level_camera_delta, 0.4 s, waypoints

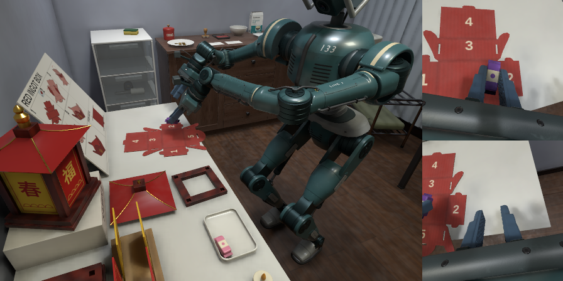R -137 446 1012, -59 77 -27, -40 1 91, 27. L -132 473 855, -65 76 1, 4 1 100, 19. Base. Camera 534, 1 55 83, 100 -2 0

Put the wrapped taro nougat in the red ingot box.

R499500500500500500500 L499537497500500500496 B500500500
